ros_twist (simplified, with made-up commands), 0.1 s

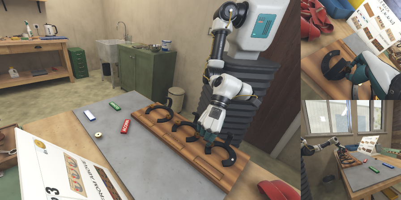R 525 -311 52, 0 0 -100, 86 -52 0, 8, tips 15 29 124, 16 59 125, 6 45 62, -10 43 56, -22 41 51. Base. Camera 929 -524 447, -87 -4 -50, -7 100 5

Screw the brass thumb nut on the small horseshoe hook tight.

twist: {linear: {x: 0.000, y: -0.007, z: 0.000}, angular: {x: 0.07, y: 0.02, z: -0.40}}
gripper: {position: 0.000}
thumb: {thumb_x: 0.000, thumb_y: 0.000, thumb_z: 0.000}
index: {index_x: 0.000, index_y: 0.000, index_z: 0.000}
middle: {middle_x: 0.000, middle_y: 0.000, middle_z: 0.000}
ring: {ring_x: 0.000, ring_y: 0.000, ring_z: 0.000}
little: {little_x: 0.000, little_y: 0.000, little_z: 0.000}
cmd_vel: {linear: {x: 0.000, y: 0.000}, angular: {z: 0.00}}
